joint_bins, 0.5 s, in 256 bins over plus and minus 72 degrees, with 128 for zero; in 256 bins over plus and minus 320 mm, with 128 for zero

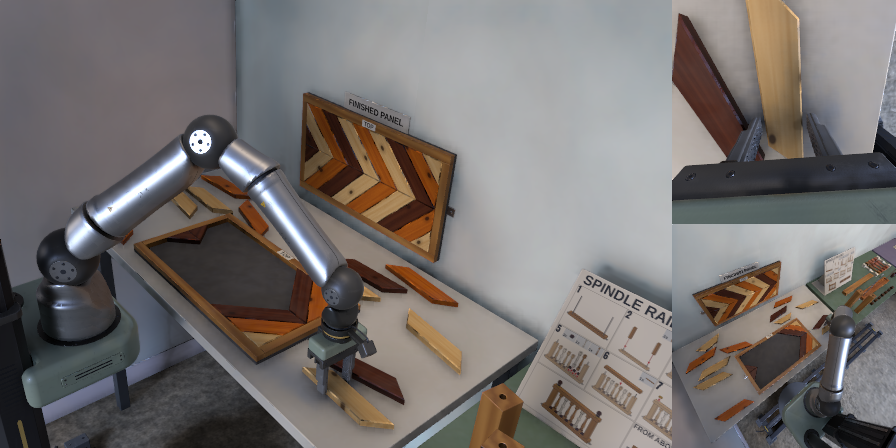R joints 34 44 -32 95 28 50 16, 352 -460 15, 0 0 -100, -100 5 0, 53. Torso joints 451. Base. Camera -322 -1102 888, 62 62 -49, 73 -68 6

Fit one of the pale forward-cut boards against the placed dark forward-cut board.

128 129 128 128 128 127 128 123 128 128 128 128
